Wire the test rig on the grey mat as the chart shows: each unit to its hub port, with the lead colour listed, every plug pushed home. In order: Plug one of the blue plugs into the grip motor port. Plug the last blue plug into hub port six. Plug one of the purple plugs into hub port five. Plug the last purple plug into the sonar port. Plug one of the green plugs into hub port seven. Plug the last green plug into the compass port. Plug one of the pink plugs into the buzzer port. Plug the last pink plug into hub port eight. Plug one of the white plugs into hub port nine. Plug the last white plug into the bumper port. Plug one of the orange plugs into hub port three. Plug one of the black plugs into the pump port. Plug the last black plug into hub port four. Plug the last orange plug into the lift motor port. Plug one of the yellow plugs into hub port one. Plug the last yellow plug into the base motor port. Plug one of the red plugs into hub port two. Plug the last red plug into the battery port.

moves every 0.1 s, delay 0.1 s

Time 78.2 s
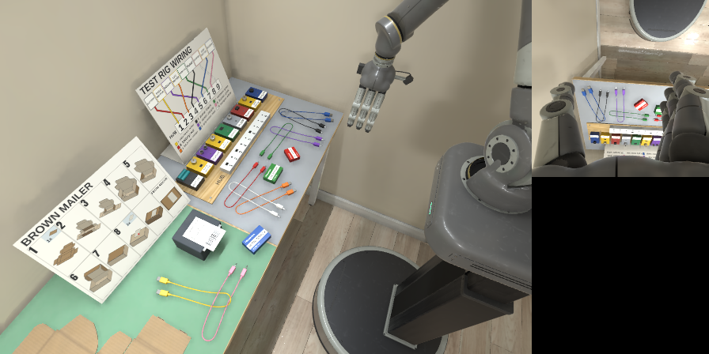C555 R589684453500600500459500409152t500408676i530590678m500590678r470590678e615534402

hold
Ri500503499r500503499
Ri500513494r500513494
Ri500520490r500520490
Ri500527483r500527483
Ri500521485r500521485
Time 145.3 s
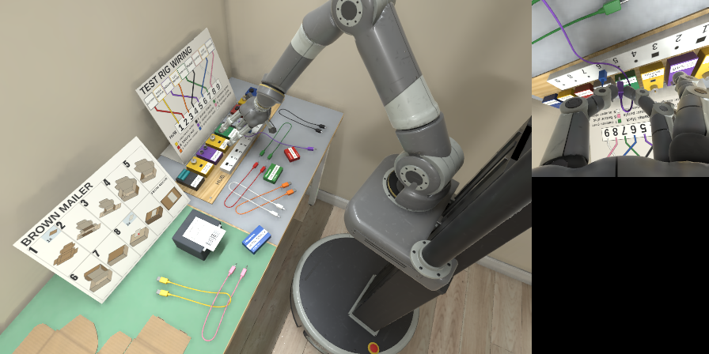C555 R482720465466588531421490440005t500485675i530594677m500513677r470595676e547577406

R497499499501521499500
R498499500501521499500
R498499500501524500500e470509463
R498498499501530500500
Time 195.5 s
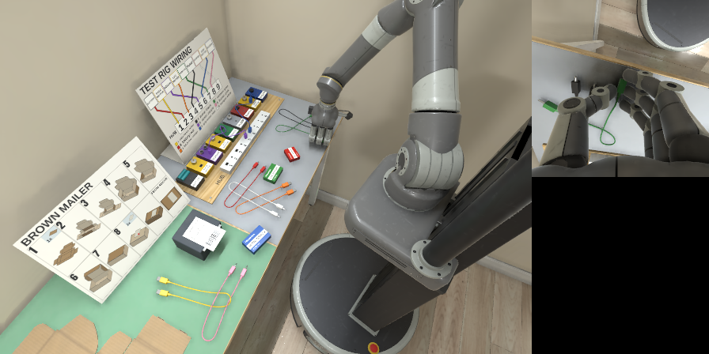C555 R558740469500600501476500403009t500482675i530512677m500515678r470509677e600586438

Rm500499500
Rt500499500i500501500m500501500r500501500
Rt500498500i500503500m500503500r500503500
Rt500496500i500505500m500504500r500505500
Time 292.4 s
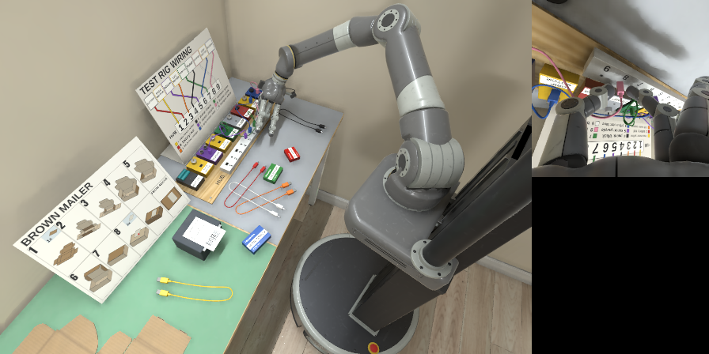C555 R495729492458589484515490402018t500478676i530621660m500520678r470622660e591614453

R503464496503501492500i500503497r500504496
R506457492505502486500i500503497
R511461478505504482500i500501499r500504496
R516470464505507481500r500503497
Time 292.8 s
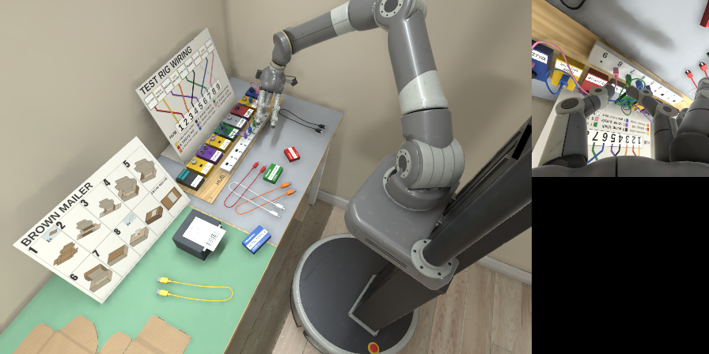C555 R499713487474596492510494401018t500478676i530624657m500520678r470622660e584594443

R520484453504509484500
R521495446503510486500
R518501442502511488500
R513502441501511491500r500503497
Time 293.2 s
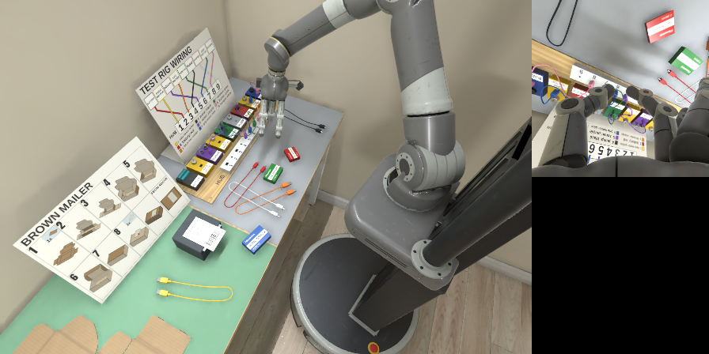C555 R508709464493600500494499400018t500478676i530625657m500520678r470621661e576576425

R509502440500510493500
R505502440500510495500
R500503440499510497500r500503497
R498503440499509499500
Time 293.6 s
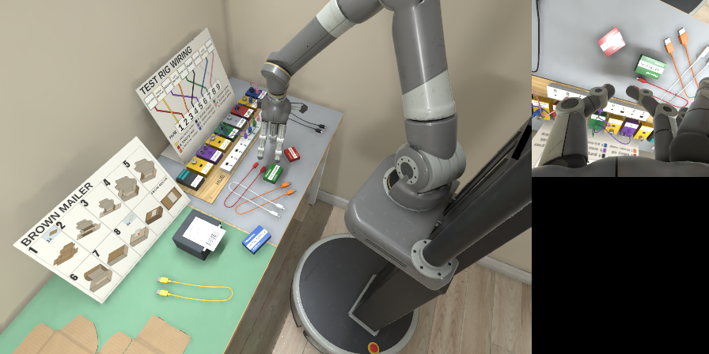C555 R510710438500600501478501403018t500478676i530625657m500520678r470619662e571567412

R497502440499509500500r500503497
R497502440499509500500r500503497
R497502440499509500500r500503497
R497502441499509500500r500503497
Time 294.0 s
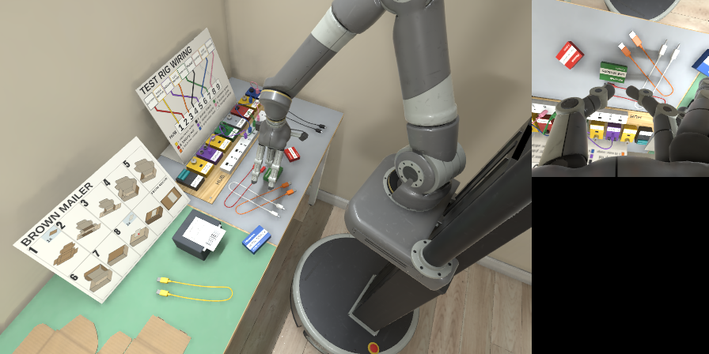C555 R509711411500600501464501407018t500478676i530625657m500520678r470617664e566562399

R497502444499509500500
R498502449499508500500r500505496
R498502461499506500500r500506495
R499501474499504500500r500506495
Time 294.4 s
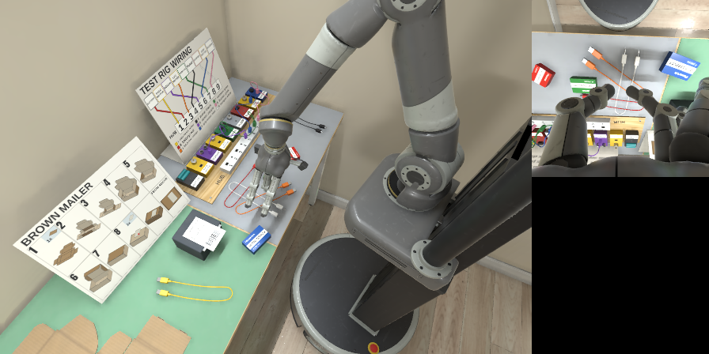C555 R509712389500600501453501412018t500478676i530625657m500520678r470618663e562560389

R500501487r500505496
Rr500505496
R499500500500500500500r500504496
hold
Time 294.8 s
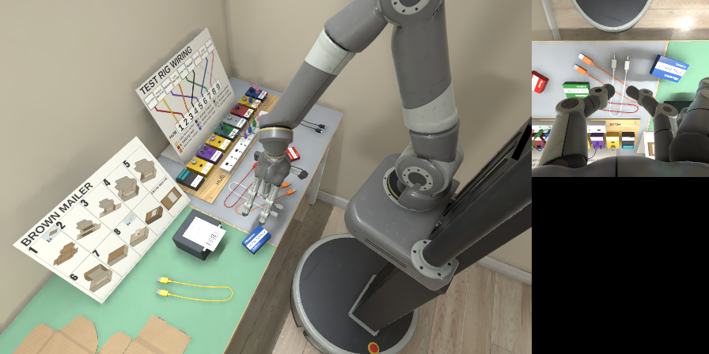C555 R509712386500600501451501413018t500478676i530625657m500520678r470622659e561560387

Rr500503497
Rt500499500
Rt500490504i500495504m500510503r500501499
Rt500467508i500485512m500527505r500489508
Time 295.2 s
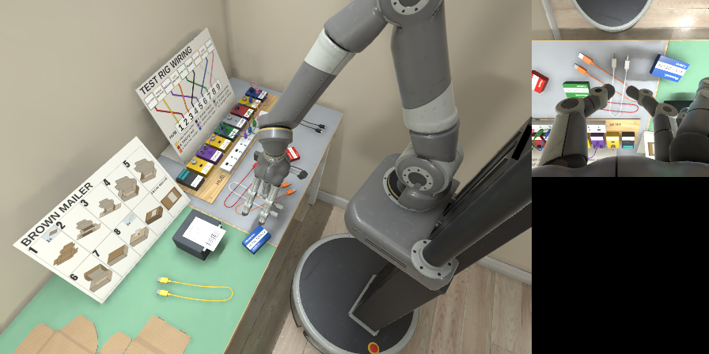C555 R508712386500600501451501413023t500476677i530624658m500522679r470621660e561560387

Rt500444504i500475517m500551504r500478514
Rt500441496i500474516m500550500r500480512
Rt500457492i500480510m500543494r500484507
Rt500478494i500489505r500493502
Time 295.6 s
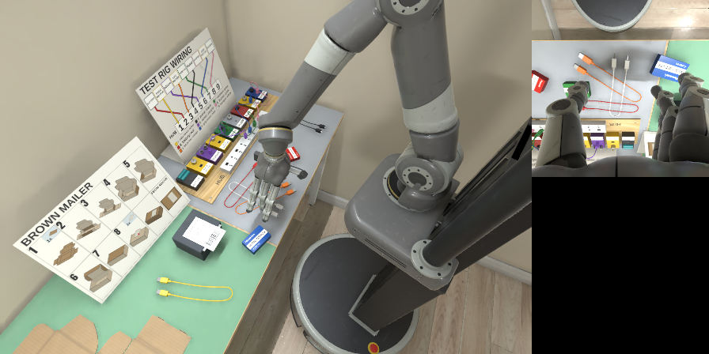C555 R508712386500600501451501413139t500417679i530595676m500579682r470594679e561560387

Rt500490496
hold
R501502500t500502499i500495500m500497499r500496499
R500512500t500510500i500488500m500489500r500488500
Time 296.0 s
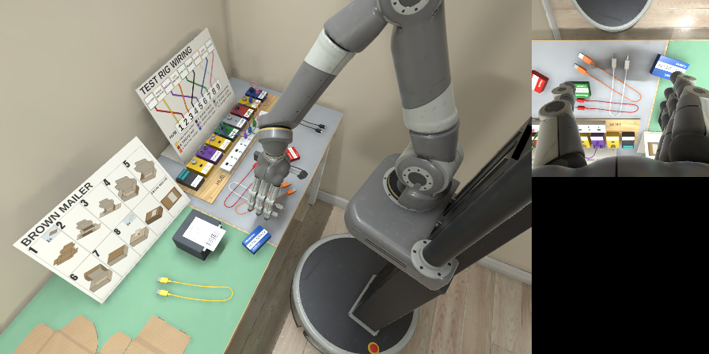C555 R509713386500600501451501413152t500410676i530589678m500589678r470589679e561560387

R500525500t500511500i500489500m500488500
R500534499t500510499i500489499m500489499r500490499
R501535496t500508499i500489499m500489499r500490499
R503525488500501500500t500506500i500489500m500489500r500490500
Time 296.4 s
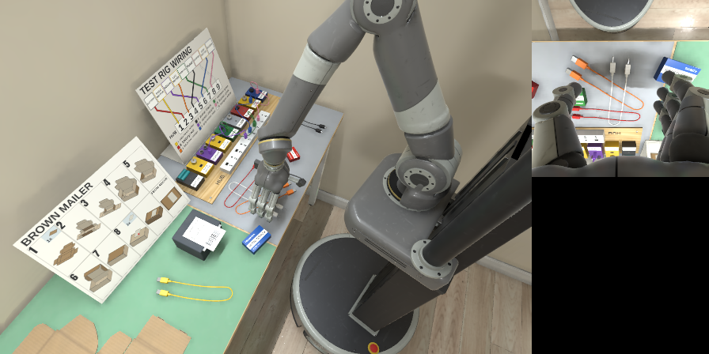C555 R509724385500600500451500413130t500421676i530575678m500575678r470575678e553565390

R505512483500502500500t500506500i500488500m500487500r500488500
R504504488t500507499i500487500m500487500r500488500
Rt500508499i500488500m500488500r500489500
Rt500509499i500488500m500488500r500488500
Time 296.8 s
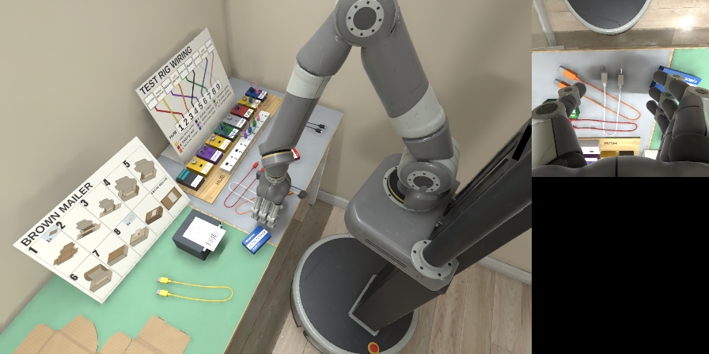C555 R510730380500600500450501414104t500430676i530558678m500557678r470559678e545568386

Rt500509500i500488500m500488500r500488500
R500499499t500510500i500488500m500488500r500488500
Rt500511500i500488500m500488500r500488500
R500500500t500511500i500488500m500488500r500488500
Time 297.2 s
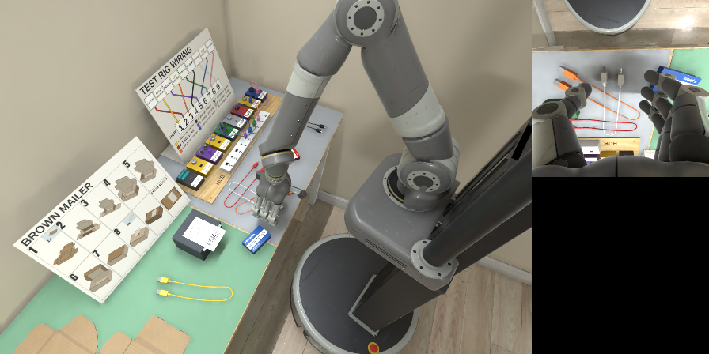C555 R510729380500600500450500414079t500441676i530544678m500543678r470545678e546568386

Rt500511500i500488500m500488500r500488500
Rt500512500i500488500m500488500r500488500
Rt500512500i500488500m500488500r500488500
Rt500512500i500488500m500488500r500488500
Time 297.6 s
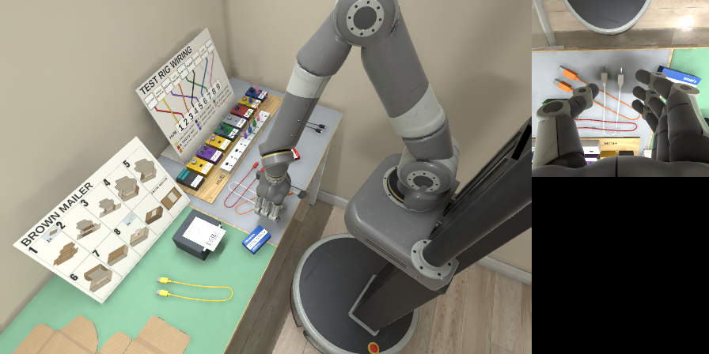C555 R510729380500600500450500414051t500454676i530529678m500528678r470530678e546568386

Rt500512500i500495500m500495500r500494500
Rt500512500i500495500m500495500r500494500
Rt500512500i500497500r500496500
Rt500512500m500498500
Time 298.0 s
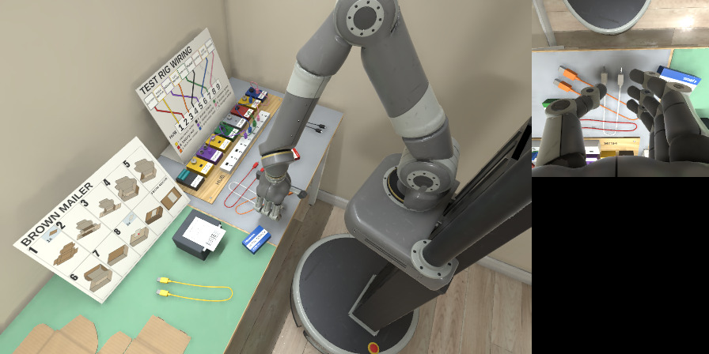C555 R510729380500600500450500414030t500468676i530521678m500521678r470522678e546568386

Rt500502500m500498500
Rt500502500m500499500
Rt500502500i500499500r500498500
Rt500510498i500496499m500496499r500495499
Rt500505500i500499500m500501500r500500499
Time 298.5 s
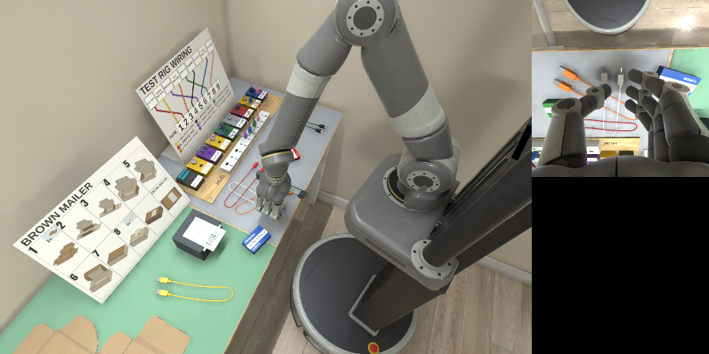C555 R510729380500600500450500414020t500475676i530519678m500519678r470519678e546568386

Rt500504498i500498499m500499499r500499499
Rt500500501i500502501m500502501r500502501
Rr500502501
Rt500499501
Ri500501500
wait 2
R500510500499500501500
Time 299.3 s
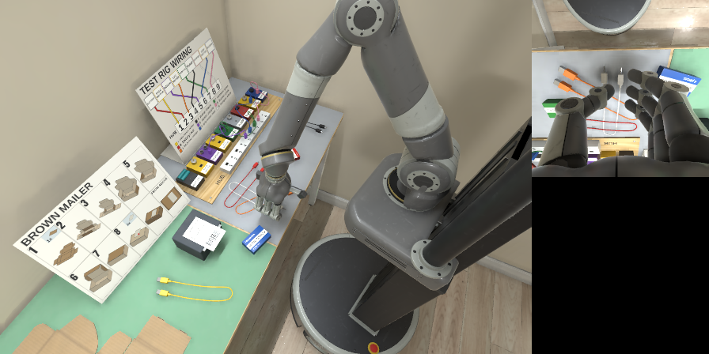C555 R510729380500600500450500414019t500478676i530520678m500520679r470520678e546568386

R500519499
R499520500
R499516500
R501513500
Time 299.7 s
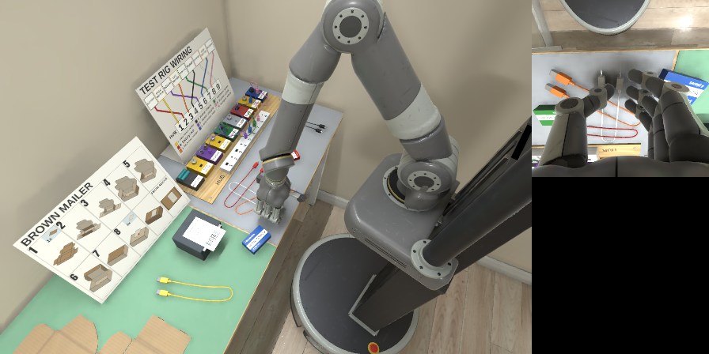C555 R510737380500600499450499414019t500478676i530520678m500520679r470520678e538574386

R501510500
R500505500
hold
hold
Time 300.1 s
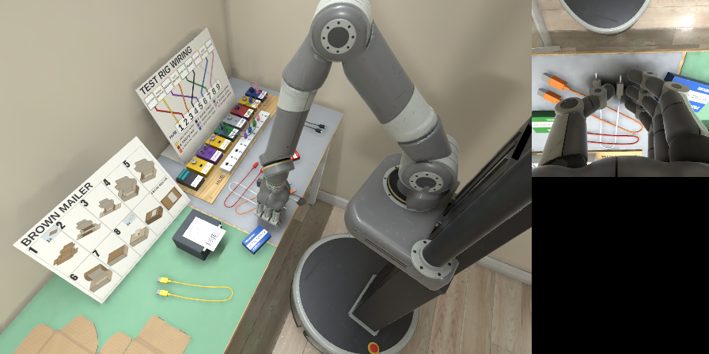C555 R510740380500600500450499414019t500478676i530520678m500520678r470520678e536575385

hold
Rm500500499
Rt500504501i500495500m500494500r500495500
Rt500504500
R499501500t500505500i500494500r500494500
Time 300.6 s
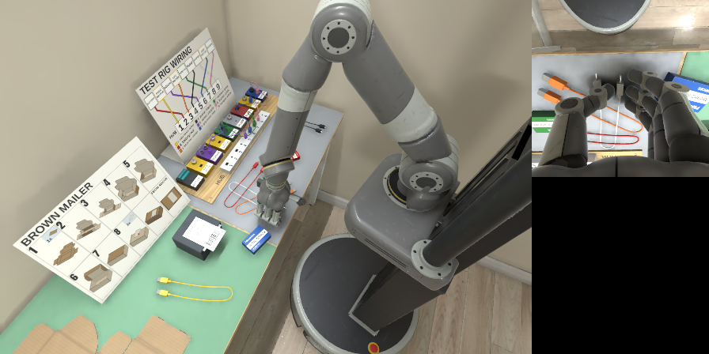C555 R510740380500600500450500414015t500479676i530518678m500517678r470518678e536575385

Rt500506500i500494500m500494500r500494500
Ri500494500m500494500r500494500
R500501499t500501500i500494500m500499500r500494500
Rt500503499i500499500m500497499r500499500
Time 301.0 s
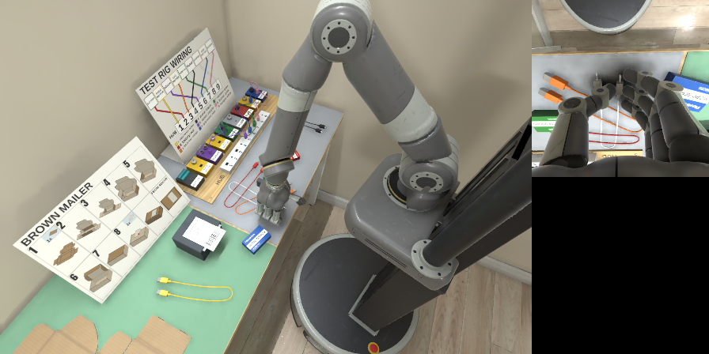C555 R510740380500600500450500414009t500481677i530511678m500513679r470511678e536575385

Rt500506498i500499499m500496498r500499499
Rt500507497m500495498
R500500500500500500500i500499499r500499499
R500499500m500495498
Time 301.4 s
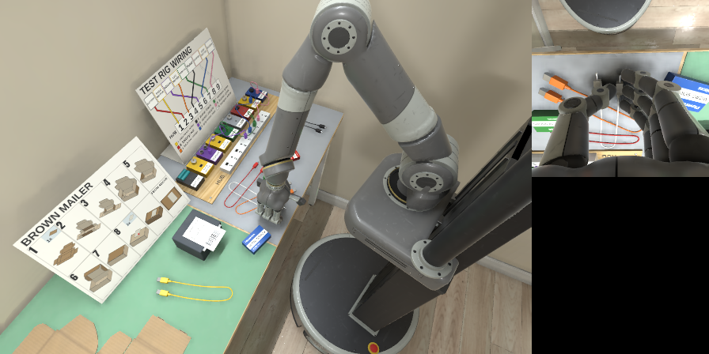C555 R510740380500600500450500413008t500482676i530509678m500513679r470509678e536575385

R500498500t500506498m500494498
R500496500
R499488501
R498476501
